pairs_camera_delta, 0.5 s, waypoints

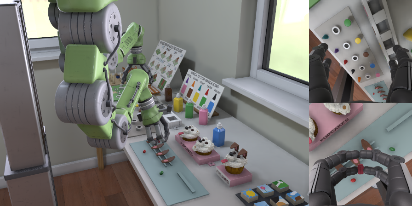R 31 147 1141, 37 89 26, -25 37 -89, 0, tips 18 -8 130, 18 5 130, -18 13 130, -18 -13 129. L -89 -117 1563, 2 93 37, 99 4 -15, 126, tips 18 74 147, 18 -74 147, -18 -74 147, -18 74 147. Base. Camera 639, -2 -93 -37

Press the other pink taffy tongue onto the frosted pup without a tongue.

R: position x=+35 y=-5 z=-2 rotation rx=+0.8 ry=+44.3 rz=+17.8 grip=+1 thumb thumb_x=+0 thumb_y=+2 thumb_z=-1 index index_x=+0 index_y=-3 index_z=-2 middle middle_x=+0 middle_y=-2 middle_z=-1 ring ring_x=+0 ring_y=+2 ring_z=-1 | L: position x=+0 y=+1 z=-1 | base forward=+0 left=+0 turn_left=+0.0
